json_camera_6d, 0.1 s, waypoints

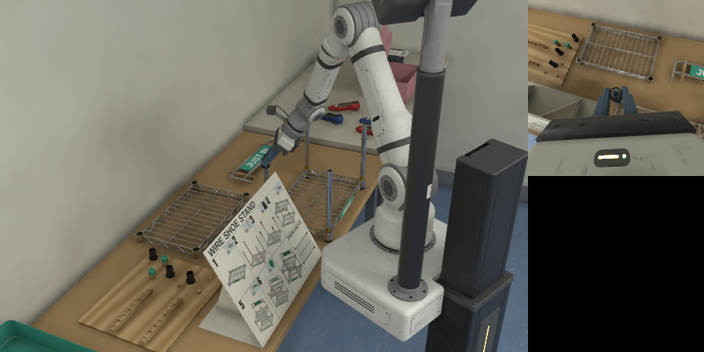R 6 -49 1944, -58 67 46, 9 -51 85, 20. Base. Camera 1196, -3 -86 -51
{"arm": {"position": [0.006, -0.049, 1.944], "rotation": [-0.808, -0.538, -0.238, 0.090, -0.512, 0.854], "gripper": 0.020}, "base": [0.000, 0.000, 0.000]}

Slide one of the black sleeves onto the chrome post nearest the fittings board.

{"arm": {"position": [0.006, -0.044, 1.947], "rotation": [-0.809, -0.540, -0.231, 0.095, -0.508, 0.856], "gripper": 0.016}, "base": [0.000, 0.000, 0.001]}
